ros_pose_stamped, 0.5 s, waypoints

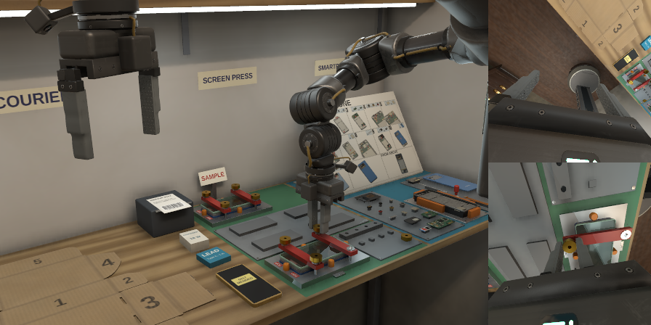R 457 -220 909, 0 0 -100, -90 44 0, 25. L 516 366 1259, 0 0 -100, 0 -100 0, 110. Base. Camera 133 802 1391, 43 -85 -29, -90 -44 -3
right_pose: {position: {x: 0.4573, y: -0.2195, z: 0.9088}, orientation: {x: -0.529, y: 0.849, z: 0.000, w: 0.000}}
right_gripper: {position: 0.0251}
left_pose: {position: {x: 0.5161, y: 0.3663, z: 1.2586}, orientation: {x: 1.000, y: 0.000, z: 0.000, w: 0.000}}
left_gripper: {position: 0.1100}
base: {forward: 0.0000, left: 0.0000, turn_left: 0.000}

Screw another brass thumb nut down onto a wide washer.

right_pose: {position: {x: 0.4566, y: -0.2200, z: 0.9084}, orientation: {x: -0.326, y: 0.945, z: -0.001, w: 0.000}}
right_gripper: {position: 0.0351}
left_pose: {position: {x: 0.5163, y: 0.3666, z: 1.2584}, orientation: {x: 1.000, y: 0.000, z: 0.000, w: 0.000}}
